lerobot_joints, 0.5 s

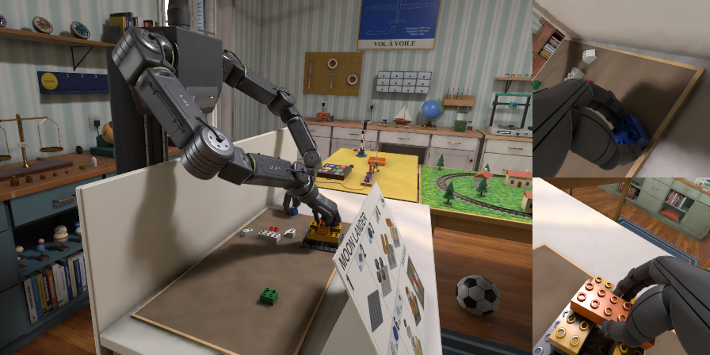R joints 45 16 -83 77 15 -44 86, 520 50 74, -2 35 -94, 100 6 0, 26, tips 13 20 104, 19 58 105, 6 58 105, -9 36 47, -18 35 42. L joints 56 50 -106 80 123 -47 -111, 367 236 27, 0 0 -100, 41 91 0, 26, tips 13 -19 104, 20 -57 105, 5 -57 105, -8 -33 50, -18 -33 45. Torso joints 842. Base. Camera 644 -920 481, -30 91 -27, 95 32 3
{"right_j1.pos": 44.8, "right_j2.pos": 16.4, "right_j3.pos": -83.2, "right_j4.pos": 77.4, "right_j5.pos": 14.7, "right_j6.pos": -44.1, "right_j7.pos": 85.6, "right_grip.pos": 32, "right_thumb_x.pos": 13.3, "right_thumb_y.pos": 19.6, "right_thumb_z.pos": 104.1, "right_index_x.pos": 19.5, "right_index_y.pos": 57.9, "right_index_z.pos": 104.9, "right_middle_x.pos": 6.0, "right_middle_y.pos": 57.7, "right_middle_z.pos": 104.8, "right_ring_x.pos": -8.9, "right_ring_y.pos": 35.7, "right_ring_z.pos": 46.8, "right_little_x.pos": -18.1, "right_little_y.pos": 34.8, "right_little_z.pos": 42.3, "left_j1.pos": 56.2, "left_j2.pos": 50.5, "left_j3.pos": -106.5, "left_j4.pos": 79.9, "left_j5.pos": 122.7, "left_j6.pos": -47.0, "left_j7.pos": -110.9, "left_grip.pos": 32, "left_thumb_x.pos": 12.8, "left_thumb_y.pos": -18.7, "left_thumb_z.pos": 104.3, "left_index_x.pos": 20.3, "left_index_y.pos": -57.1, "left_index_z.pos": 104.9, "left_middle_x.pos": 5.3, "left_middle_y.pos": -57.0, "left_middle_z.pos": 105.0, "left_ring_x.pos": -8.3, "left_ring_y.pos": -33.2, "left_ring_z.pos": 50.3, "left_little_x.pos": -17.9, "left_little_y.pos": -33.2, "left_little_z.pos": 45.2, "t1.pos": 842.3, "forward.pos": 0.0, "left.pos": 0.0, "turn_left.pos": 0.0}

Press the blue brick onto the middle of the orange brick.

{"right_j1.pos": 44.0, "right_j2.pos": 15.4, "right_j3.pos": -83.3, "right_j4.pos": 74.5, "right_j5.pos": 14.1, "right_j6.pos": -42.0, "right_j7.pos": 85.4, "right_grip.pos": 13, "right_thumb_x.pos": 15.3, "right_thumb_y.pos": 52.5, "right_thumb_z.pos": 90.1, "right_index_x.pos": 17.8, "right_index_y.pos": 40.9, "right_index_z.pos": 99.9, "right_middle_x.pos": 5.0, "right_middle_y.pos": 41.7, "right_middle_z.pos": 98.9, "right_ring_x.pos": -8.6, "right_ring_y.pos": 35.5, "right_ring_z.pos": 47.0, "right_little_x.pos": -17.8, "right_little_y.pos": 34.8, "right_little_z.pos": 42.2, "left_j1.pos": 56.0, "left_j2.pos": 50.2, "left_j3.pos": -106.4, "left_j4.pos": 79.4, "left_j5.pos": 122.9, "left_j6.pos": -47.3, "left_j7.pos": -111.2, "left_grip.pos": 14, "left_thumb_x.pos": 15.5, "left_thumb_y.pos": -46.5, "left_thumb_z.pos": 95.1, "left_index_x.pos": 18.6, "left_index_y.pos": -43.6, "left_index_z.pos": 101.0, "left_middle_x.pos": 4.3, "left_middle_y.pos": -43.5, "left_middle_z.pos": 100.0, "left_ring_x.pos": -8.3, "left_ring_y.pos": -34.2, "left_ring_z.pos": 47.6, "left_little_x.pos": -18.1, "left_little_y.pos": -34.7, "left_little_z.pos": 42.6, "t1.pos": 841.9, "forward.pos": 0.3, "left.pos": 0.0, "turn_left.pos": 0.0}
